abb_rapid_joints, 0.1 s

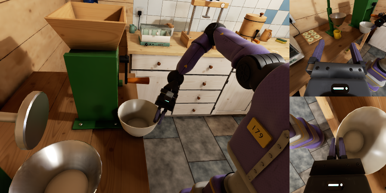R joints -3 100 -36 123 -51 14 -89, 278 -223 74, 40 55 -74, 91 -33 24, 7. L joints -30 32 72 116 132 -82 113, 219 319 262, 73 -68 -7, -68 -71 -17, 68. Torso joints 401. Camera 414 183 521, -14 -77 -62, -99 11 9
T_ROB_R: MoveAbsJ [-3.2,99.7,-35.7,123.4,-51.5,13.8,-88.9], vmax, fine, tool0;
T_ROB_R: g_MoveTo 6.9;
T_ROB_L: MoveAbsJ [-30.5,32.4,71.8,116.5,132.4,-81.5,113.5], vmax, fine, tool0;
T_ROB_L: g_MoveTo 68.0;
Set_torso [401.2];

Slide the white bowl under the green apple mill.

T_ROB_R: MoveAbsJ [13.7,101.2,-53.7,118.5,-32.9,19.7,-109.8], vmax, fine, tool0;
T_ROB_R: g_MoveTo 0.0;
T_ROB_L: MoveAbsJ [-30.5,32.4,71.8,116.5,132.3,-81.5,113.5], vmax, fine, tool0;
